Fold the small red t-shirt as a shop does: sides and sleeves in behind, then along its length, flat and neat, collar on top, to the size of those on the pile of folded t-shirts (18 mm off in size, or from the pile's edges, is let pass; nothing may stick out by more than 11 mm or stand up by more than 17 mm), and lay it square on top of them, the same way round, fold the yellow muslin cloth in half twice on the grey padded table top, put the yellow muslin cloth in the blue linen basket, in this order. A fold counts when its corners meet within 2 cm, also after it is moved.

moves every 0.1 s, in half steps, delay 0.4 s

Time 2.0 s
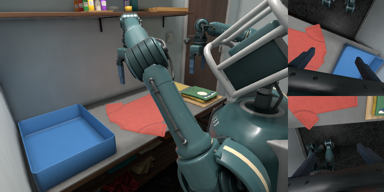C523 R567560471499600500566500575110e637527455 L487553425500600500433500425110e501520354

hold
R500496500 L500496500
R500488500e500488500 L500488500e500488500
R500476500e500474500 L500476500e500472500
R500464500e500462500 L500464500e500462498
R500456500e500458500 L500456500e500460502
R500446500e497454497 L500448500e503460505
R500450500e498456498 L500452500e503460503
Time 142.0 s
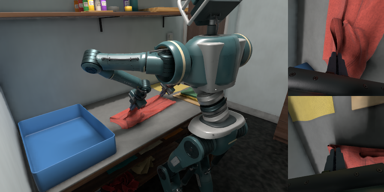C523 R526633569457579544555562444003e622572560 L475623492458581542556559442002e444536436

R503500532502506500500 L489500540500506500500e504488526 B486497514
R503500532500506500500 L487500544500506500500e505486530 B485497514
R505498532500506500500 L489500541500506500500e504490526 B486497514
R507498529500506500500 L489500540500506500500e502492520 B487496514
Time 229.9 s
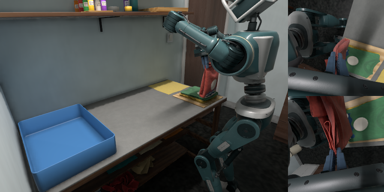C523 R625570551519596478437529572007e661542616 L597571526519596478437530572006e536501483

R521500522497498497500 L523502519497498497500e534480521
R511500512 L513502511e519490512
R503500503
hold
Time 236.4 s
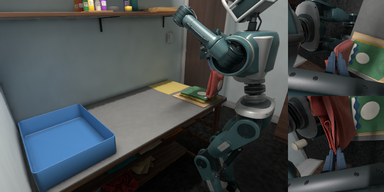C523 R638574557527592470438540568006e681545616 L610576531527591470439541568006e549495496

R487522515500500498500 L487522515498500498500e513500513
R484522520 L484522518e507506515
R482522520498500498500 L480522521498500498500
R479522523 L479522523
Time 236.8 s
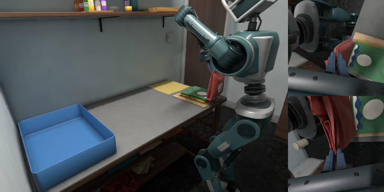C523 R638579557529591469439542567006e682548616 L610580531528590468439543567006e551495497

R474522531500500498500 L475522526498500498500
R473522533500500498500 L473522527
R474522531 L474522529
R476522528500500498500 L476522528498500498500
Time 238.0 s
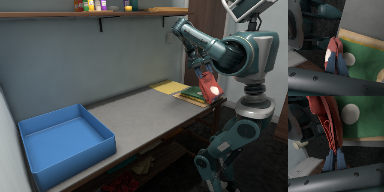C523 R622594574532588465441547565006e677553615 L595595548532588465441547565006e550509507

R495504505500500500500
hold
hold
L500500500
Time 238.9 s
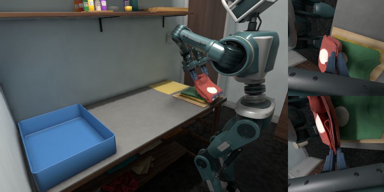C523 R617599580532588464441548565006e673555615 L589600553533587464442549565006e549517510

R492512510500500498500 L492512510
R482524520497500497500 L482524520498500498500
R479530525497500497500 L477530524495500497500
R479530525497500497500e479502499 L477530524495500497500
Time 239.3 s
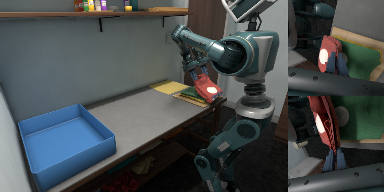C523 R617599580532588464441548565006e673555615 L589600553532587464441549565006e549517511

R483530522497500497500e478494501 L480530521495498497500e503548514
R482528520498500498500e479498499 L482530520e500556510
R482530520498500498500 L480532521497500497500e502560510
R484530520497500497500 L482530519497500497500e507556511
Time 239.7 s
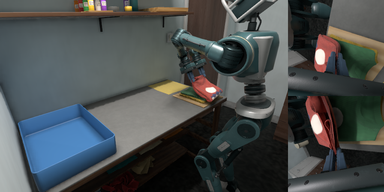C523 R613604584534586463442551564006e670557615 L585605558534586462442551564006e550523513

R486530518497500497500 L485530516498500498500e511544512
R487528515 L487528513498500498500e517538511
R489526513 L487526513e516536509
R489524513500500498500 L487524513e516538509
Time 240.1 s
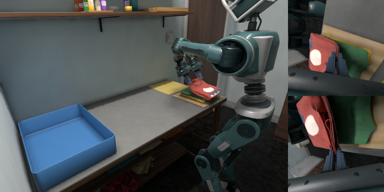C523 R609611589536584460443554563006e665557615 L581612562536584460443554562006e551535516

R492522510498500498500 L490522510498500498500e520536508
R494520510 L492520508
R494518510500500498500 L494518508
R494516508500500498500 L493516506498500500500
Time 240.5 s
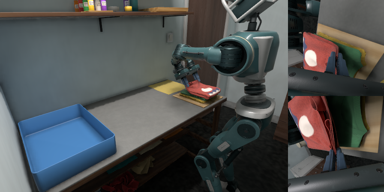C523 R606617592537583459444555562006e661560613 L578618566537583459444556561006e554544518

L497512505
L498504502
R500500500
hold
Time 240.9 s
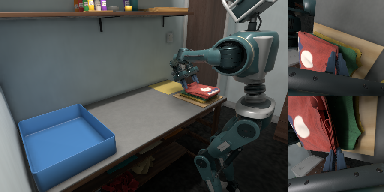C523 R604621594539582458445557561006e658562612 L576622567538582458444557561006e558551520

hold
hold
hold
hold
hold
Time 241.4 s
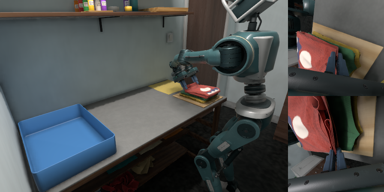C523 R604622594538582458445557561007e657562612 L576623568538582457445557560006e561553521

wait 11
R498502502 L498502502
R495502505500500502500 L497502505502500502500
R495504505 L495504505
R495506505502498502500 L493504504502500502500
R495506505503498503500 L495506505502500502500
R495506505503500503505 L493506506502500502505
R497506507503500503500 L495508505502500502500
R497506505504500501504 L497508503505500503510
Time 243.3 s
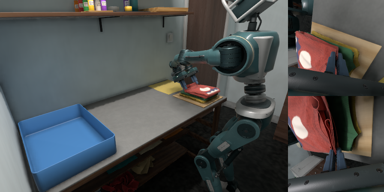C523 R603622595538582458445557561007e656562612 L575623569537583458444556561006e561553521

R497504503504500501500 L497506503505500505500
R497504503503500503505 L495504505505500505509
R497504505506500507500 L497504505505500505500
R497504505508500508506 L497504505508500506505
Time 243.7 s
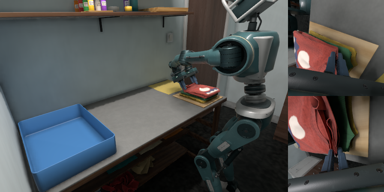C523 R602623596536584460443554562012e656563612 L575624570537584459444555562006e562554521

R497502503508500508500 L497504505510500508500
R495502503508500508505 L495504505510500508506
R495502505510500508500 L495504505510500508500
R495502505510500508507 L495504505508500508507
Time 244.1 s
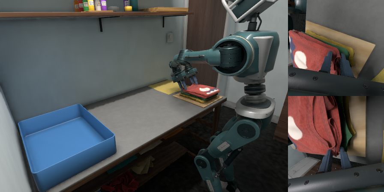C523 R602624597534587463442550564021e657562612 L574625570534586463442550564021e560552521

R495502505508500506500 L495502505508500508500e486492493
R495502507508500506506 L495504505508500506506
R495502507508500506500 L494502508510500506500
R495502505508500506507 L495502507508500506507
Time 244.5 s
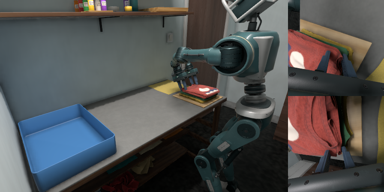C523 R601625598528591469439542567032e660562613 L573626571529591469439542567032e556548519

R495500505508500506500 L495502505508500506500
R495500505508500506506 L493502506508500506507
R493500506508500506500 L493502506508500506500
R494502508506500507500 L495502505508500506500
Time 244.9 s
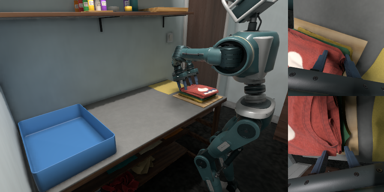C523 R600625599523594475437534570045e662561613 L572626573523594475437534570045e553546517

L495502505
hold
hold
R500496498 L500498500
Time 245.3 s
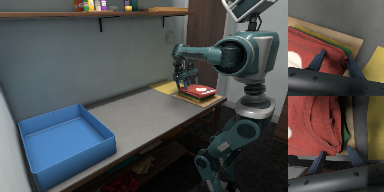C523 R598625600518596480435527571058e663561613 L571626574519596480436527572058e552543516

R500490500 L500492500
R500488500502500500500 L500488500
R500486500502500500503 L502486500
R498476500500500500503e501484504 L500476500
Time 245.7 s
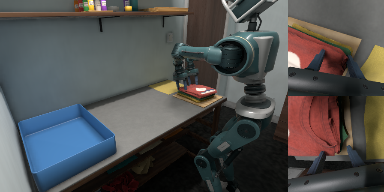C523 R598625601516597481435525572058e664561614 L570626574517597482435524572058e551542516

R498466500500500500504 L500464500500500500504
R500460500500500500500 L500460500
R502462500500500500503 L500462498500500500497
R509468502500500502500 L495468489500500502500
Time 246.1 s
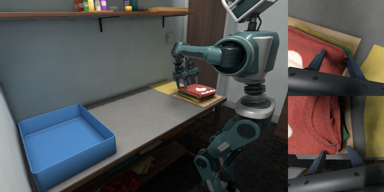C523 R598622600517597482435524572058e664560614 L570624574517597482435525572058e551541516

R515474503503500503496 L489474478503500503496
R523476501503500503500 L485474469503500503500
R527472502503500503496 L481470463503500503496
R531468503505500503500 L480466459505500503500
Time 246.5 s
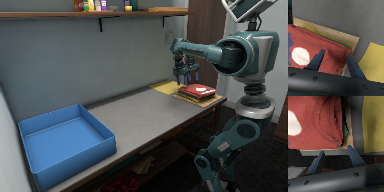C523 R598614600516597482435524572061e665556615 L570615574517597482435524572059e549535515

R531466503505500503496 L480464455505500505496
R533464503505500505500 L477462454505500505500
R533464503505500505496 L477462454505500505496
R534464505505500505500 L477462454505500505500
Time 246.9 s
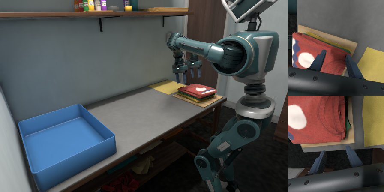C523 R604608601513598485434520572053e671553616 L566609567514598485434520573053e543527509

R534464505505500503497 L477464454503500503497
R531466503505500503500 L478466458503500503500
R527470502503500503500 L480468459503500503500
R525474502503500503500 L484474467503500503500
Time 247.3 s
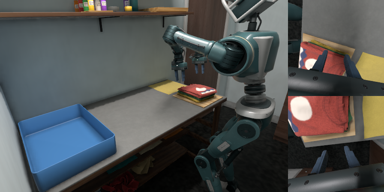C523 R611600602510599489433514573045e680549616 L562601556510599490434514573045e537518497

R519478502503500503500 L486478474503500503500
R511488502 L493488485
R504498501500500500497 L497496495500500500497
R500502502500500500497 L500502500498500500497
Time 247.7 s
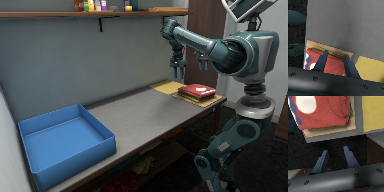C523 R618593602507600493433510574042e689546615 L557593547507599493433510574042e532510486

R500502500500500500497
L500500500
hold
hold
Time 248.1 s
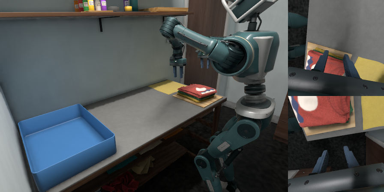C523 R620591603505600494433508574039e692545614 L556591544506600494433509574039e531508481

hold
R493508497500500500497 L507510511502500500497
R487518495502502500493 L511518520502502500500
R482524494502504500500 L514526527502504502496
R480526492502504502494 L515528531502504502490
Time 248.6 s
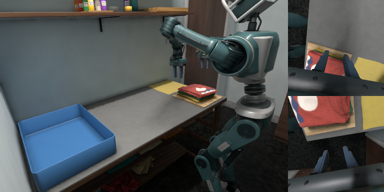C523 R620591603505600494433508574039e692545614 L556591544506600493433509574039e532508482

R477530491503504503500e484502504 L520532534502504502500
R477534489502504502494e476508503 L519534539503504503494
R475536489502504502500e476512503 L521536540503504503500
R473536488503504503494 L521538540502504502494
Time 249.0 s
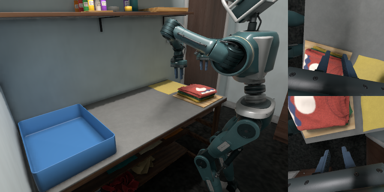C523 R617595602505600495434507575028e690546614 L558595549505600494434507575028e533510486

R473534488503504503500 L521538540504504501500
R475536487502504502495 L521536540504504501495
R475536489502506502500 L521536540504504501500
R475534489503506503500 L521536540503506503500
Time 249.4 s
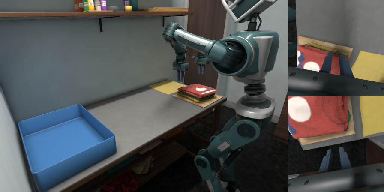C523 R612602599504600496437505577016e685548615 L563603557503600496437505577016e536514495

R477530491502504502500 L518532535503506503500
R480528492502502502492 L517528531502504502492
R482524492502502502500 L514526527502502502500
R487520495502502502500 L511522522502502502500
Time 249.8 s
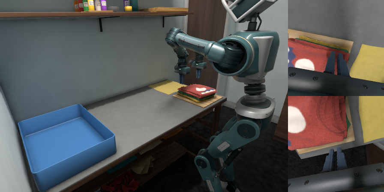C523 R606610597502600498440503580008e679552615 L567611566502600498439503579008e541521504

R493518497 L507518513
R498516498 L503516505
R500516498 L500516502
R502520500 L500518500
